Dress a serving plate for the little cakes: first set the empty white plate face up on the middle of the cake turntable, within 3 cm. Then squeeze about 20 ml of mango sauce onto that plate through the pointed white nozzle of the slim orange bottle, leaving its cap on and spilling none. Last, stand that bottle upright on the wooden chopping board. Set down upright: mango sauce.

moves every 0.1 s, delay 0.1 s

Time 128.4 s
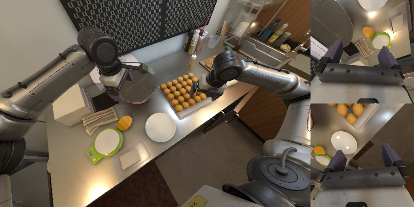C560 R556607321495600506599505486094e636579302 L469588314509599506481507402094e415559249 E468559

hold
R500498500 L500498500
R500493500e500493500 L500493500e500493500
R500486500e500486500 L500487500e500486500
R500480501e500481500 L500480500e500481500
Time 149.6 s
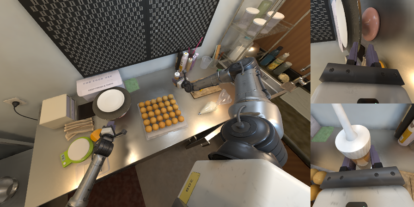C560 R540662406445531577578486561036e606583341 L427668307489547588506588454024e420632187 E448561

R478453485511489490500
R470461486512489490500
R463471487513489490500
R459479489513489491500
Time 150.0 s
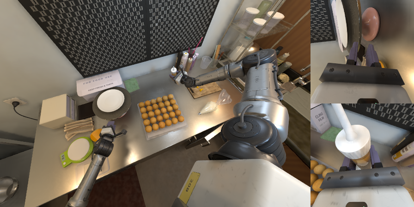C560 R528645400437528573563464568036e610576340 L427668307489547588506588454024e420632187 E448561

R455486490514489491500
R454491490514489491500
R452493490514490492500e479514510
R452494491514490492500e475514511
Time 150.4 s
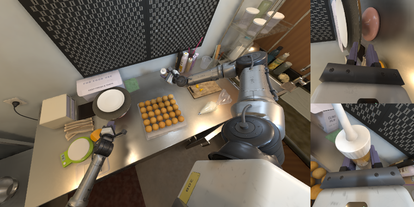C560 R511641396431523568548445568036e605580342 L427668307489547588506588454024e420632187 E448561

R451494491514490491500
R453495491514490491500
R453494491514490491500
R452494491514490491500
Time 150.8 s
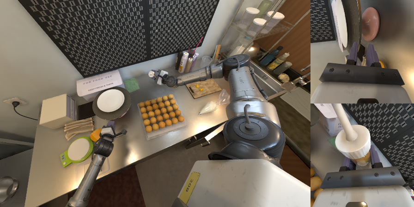C560 R491639392424519562530426560036e594586346 L427668307489547588506588454024e420632187 E448561

R452495490514490492500
R452495490514490492500
R453495490514490491500
R453495490514490491500e463501507
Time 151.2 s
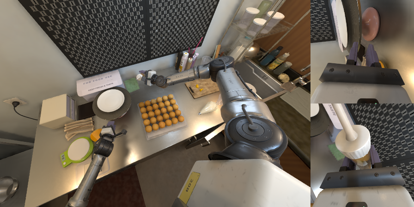C560 R470637388417517553512412546036e581591350 L427668307489547588506588454024e420632187 E448561

R453495490514490491500
R452495491514490491500
R453495491514490492500
R453495490514490492500
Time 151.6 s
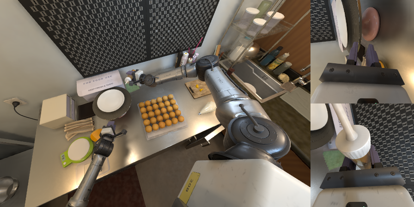C560 R447635384412518543492403524036e560591353 L427668307489547588506588454024e420632187 E448561

R454496490514490491500
R455496491514490491500
R458498491515490492500
R462500491515491493500
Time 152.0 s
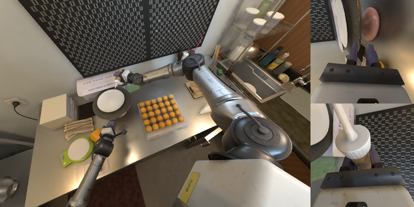C560 R429633380409521535479402504036e547590352 L427668307489547588506588454024e420632187 E448561

R467502492515491494500
R471504493516491494500
R477506494517491495500
R480508495517492496500
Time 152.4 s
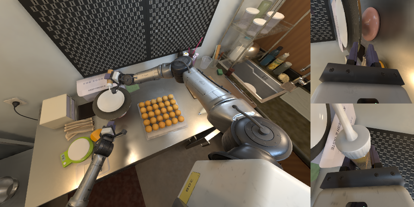C560 R414635377406522526471408474036e531592348 L427668307489547588506588454024e420632187 E448561

R483509495517492497500e486520489
R484510495517492497500e486515489
R485510496517492497500e481504491
R485509496517492497500
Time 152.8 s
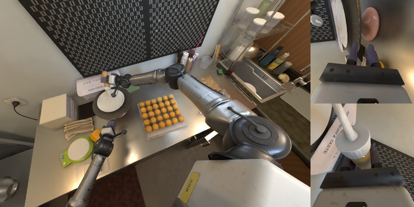C560 R408639375405521521471417451036e526597345 L427668307489547588506588454024e420632187 E448561

R485508496516492498500
R487508496514493498500
R490505497510495498500
R494503498506497498500
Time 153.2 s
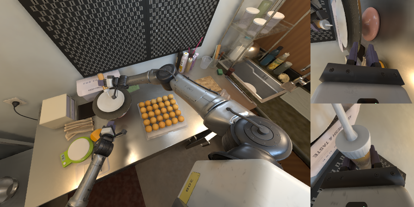C560 R402642373403520515475432431036e514595340 L427668307489547588506588454024e420632187 E448561

R498501499503498499500
R500500500
hold
hold
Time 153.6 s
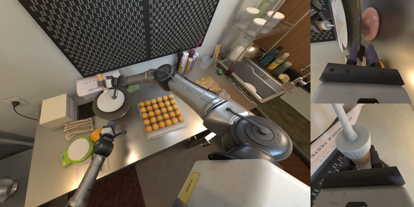C560 R401642373403521513476435428036e513594340 L427668307489547588506588454024e420632187 E448561

R500500500500500500490
hold
hold
hold
hold
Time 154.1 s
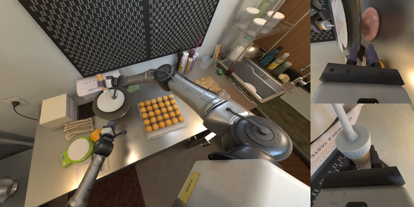C560 R401642373403521513476435428035e513594340 L427668307489547588506588454024e420632187 E448561

hold
hold
hold
hold
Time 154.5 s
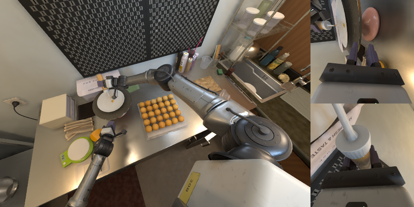C560 R401643373403521513476435428035e513594340 L427668307489547588506588454024e420632187 E448561

hold
hold
hold
hold
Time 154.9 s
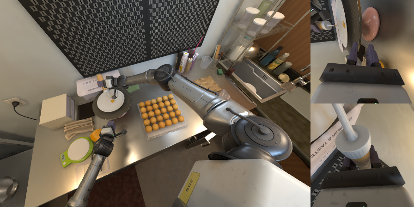C560 R401643373403521513476435428035e513594340 L427668307489547588506588454024e420632187 E448561

hold
hold
hold
hold
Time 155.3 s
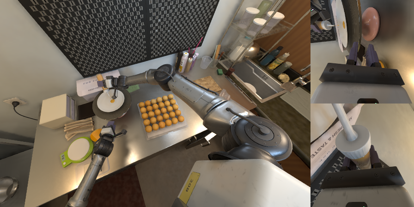C560 R401643373403521513476435428035e513594340 L427668307489547588506588454024e420632187 E448561

hold
hold
hold
hold
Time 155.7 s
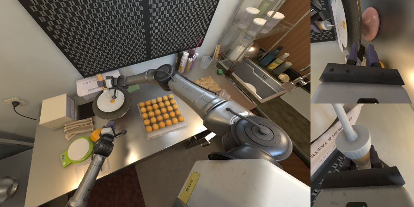C560 R401643373403521513476435428035e513594340 L427668307489547588506588454024e420632187 E448561

hold
hold
hold
hold
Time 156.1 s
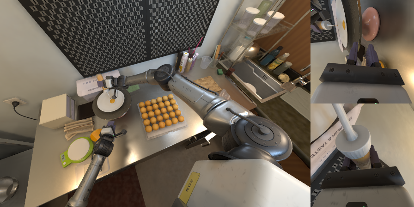C560 R401642373403521513476435428035e513594340 L427668307489547588506588454024e420632187 E448561

hold
hold
hold
hold
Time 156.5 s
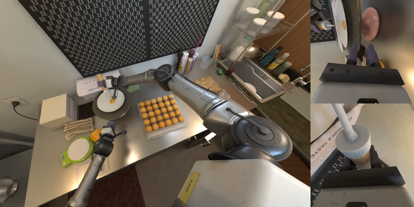C560 R401642373403521513476435428035e513594340 L427668307489547588506588454024e420632187 E448561

hold
hold
hold
hold
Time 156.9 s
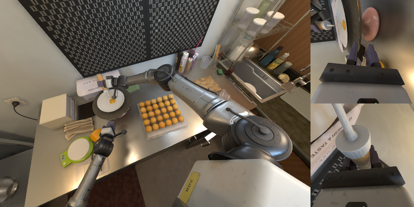C560 R401642373403521513476435428035e513594340 L427668307489547588506588454024e420632187 E448561

hold
hold
hold
hold
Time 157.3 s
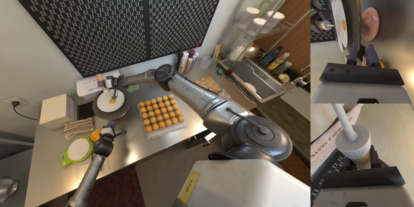C560 R401642373403521513476435428035e513594340 L427668307489547588506588454024e420632187 E448561

hold
hold
hold
hold
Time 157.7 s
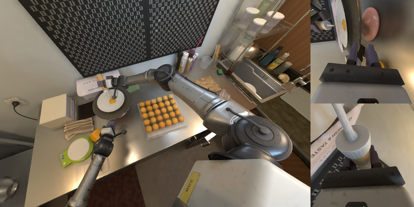C560 R401642373403521513476435428035e513594340 L427668307489547588506588454024e420632187 E448561

hold
hold
hold
hold
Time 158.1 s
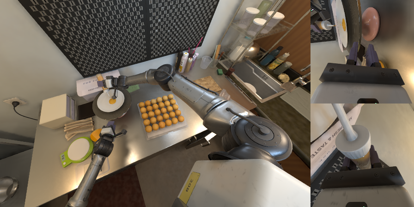C560 R401642373403521513476435428035e513594340 L427668307489547588506588454024e420632187 E448561

hold
hold
hold
hold
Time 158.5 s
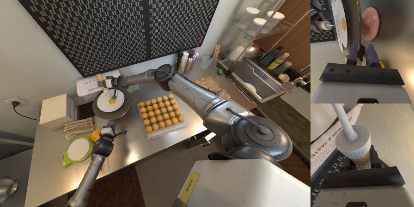C560 R401642373403521513476435428035e513594340 L427668307489547588506588454024e420632187 E448561

hold
hold
hold
hold
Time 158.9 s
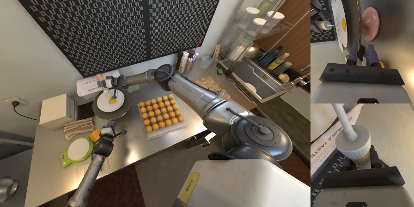C560 R401642373403521513476435428035e513594340 L427668307489547588506588454024e420632187 E448561

hold
hold
hold
hold
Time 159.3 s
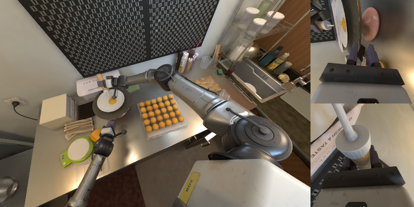C560 R401642373403521513476435428035e513594340 L427668307489547588506588454024e420632187 E448561

hold
hold
hold
hold
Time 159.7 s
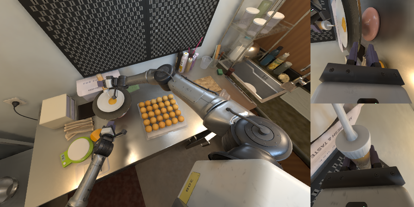C560 R401642373403521513476435428035e513594340 L427668307489547588506588454024e420632187 E448561

hold
hold
hold
hold
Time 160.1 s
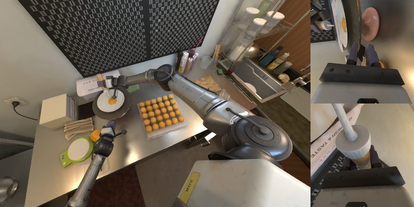C560 R401642373403521513476435428035e513594340 L427668307489547588506588454024e420632187 E448561

hold
hold
R500500500500500500509
hold
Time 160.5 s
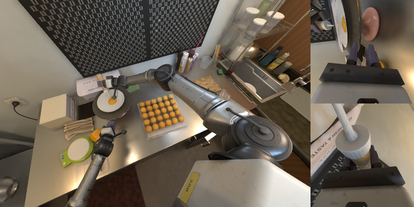C560 R401642373403521513476435428035e513594340 L427668307489547588506588454024e420632187 E448561

hold
hold
hold
hold
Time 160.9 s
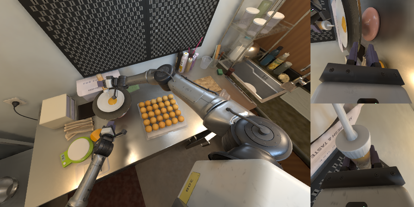C560 R401643373403521513476435428036e513595340 L427668307489547588506588454024e420632187 E448561

hold
hold
hold
hold
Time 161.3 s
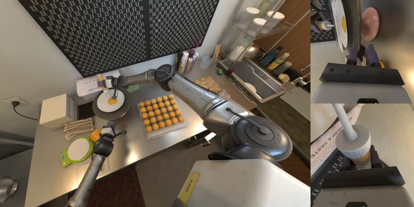C560 R401643373403521513476435428036e513595340 L427668307489547588506588454024e420632187 E448561

hold
R502498501498501500500 L501498496499500500509
R505497502495502501500 L502495491497499500526
R510496503491504502500 L503491484494498499500
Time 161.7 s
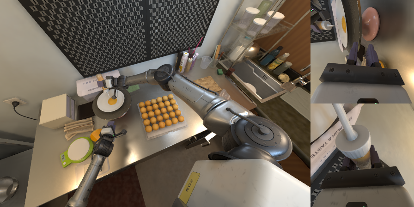C560 R401642373403521514476434429036e514594340 L427668306489547587506588453024e419632186 E448561

R515494503487505502500 L504488479492497498540e487488488
R518491504484506502500 L504487475491497498540e486486486
R519490504482506503500 L505486475492497499540e487487486
R519491504482507503500 L505486475492497499540e489489487
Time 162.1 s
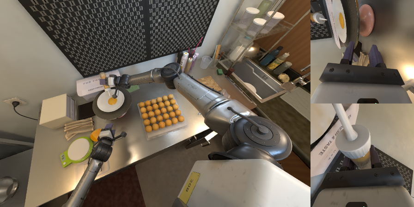C560 R408639374404521518473420447036e525596345 L429662296486558581510582443050e413627180 E448561

R519491504482507503500 L505487476492497498540
R520490504482507503500 L503490482493498499500
R520490505482507503500 L502493489495499499500
R524492506483507503500 L501497495
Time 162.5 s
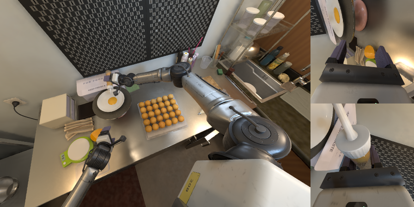C560 R416636376405522521472409470036e533596348 L430657288485565574513576436081e411624176 E448561

R528494506483508504500 L501499498
R536496507483509506500
R542499509484509507500
R549501511486510508500
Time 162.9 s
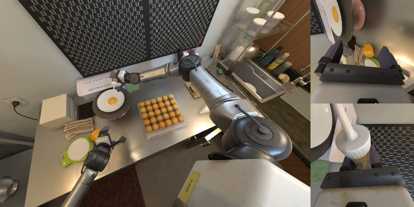C560 R428633378406522527477403497036e545590352 L431657286485567573514574435094e410623176 E448561

R553503512488511509500
R555504513489511509500
R555505512490510509500
R555505512490511509500
